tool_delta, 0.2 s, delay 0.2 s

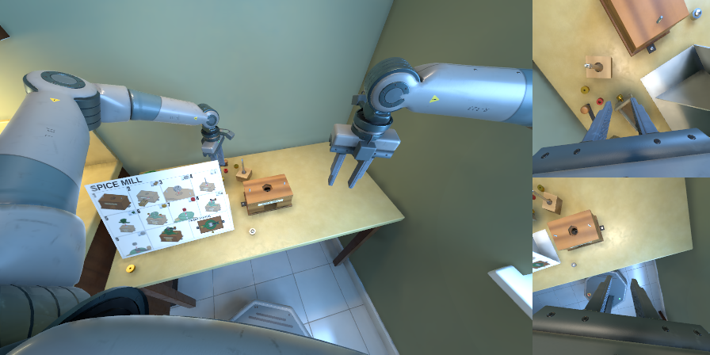R 212 384 323, 0 100 0, 98 0 -17, 44. L -215 592 584, 0 100 0, -16 0 -99, 44. Base. Camera 705, 0 75 66, 100 0 0

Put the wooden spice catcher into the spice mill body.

R500500500 L493492536500500441500 B500500500
